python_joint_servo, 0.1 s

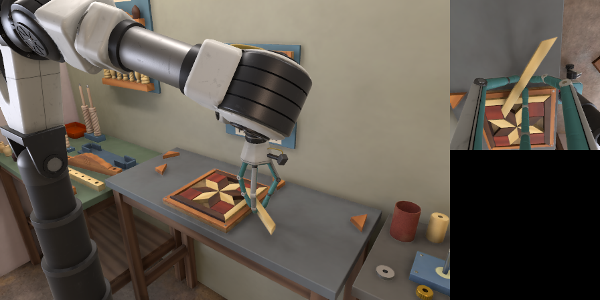R joints 28 76 -59 126 61 -74 -95, 380 -377 60, 0 0 -100, -82 58 0, 24, tips 0 -21 199, 15 10 199, -15 10 199. Torso joints 495. Base. Camera -253 -787 563, 71 58 -40, 62 -78 -4
arm.servo_j([0.485, 1.329, -1.030, 2.199, 1.063, -1.294, -1.652])
arm.gripper.move(0.024)
arm.move_thumb(0.000, -0.021, 0.199)
arm.move_index(0.015, 0.010, 0.199)
arm.move_middle(-0.015, 0.010, 0.199)
torso.move(0.495)
base.move(0.000, 0.000, 0.000)

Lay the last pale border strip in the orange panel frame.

arm.servo_j([0.532, 1.158, -1.056, 2.237, 0.991, -1.443, -1.297])
arm.gripper.move(0.009)
arm.move_thumb(0.000, -0.014, 0.197)
arm.move_index(0.014, 0.005, 0.198)
arm.move_middle(-0.014, 0.005, 0.198)
